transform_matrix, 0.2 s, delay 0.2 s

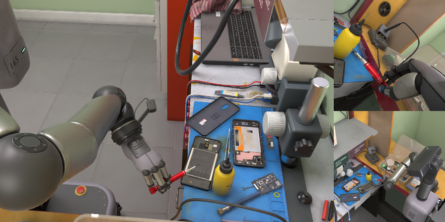R 443 -166 78, 29 -20 -93, 56 -76 34, 6, tips 14 30 104, 21 48 106, 5 48 106, -9 36 46. Camera 487 -531 654, -6 71 -70, 100 9 0
matrix: 0.776 0.559 0.292 0.443 0.621 -0.757 -0.204 -0.166 0.107 0.340 -0.934 0.078; gripper: 0.006; thumb: 0.014 0.030 0.104; index: 0.021 0.048 0.106; middle: 0.005 0.048 0.106; ring: -0.009 0.036 0.046

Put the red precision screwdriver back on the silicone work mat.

matrix: 0.937 0.334 0.106 0.445 0.348 -0.925 -0.155 -0.180 0.046 0.182 -0.982 0.058; gripper: 0.000; thumb: 0.016 0.046 0.098; index: 0.019 0.040 0.103; middle: 0.005 0.039 0.102
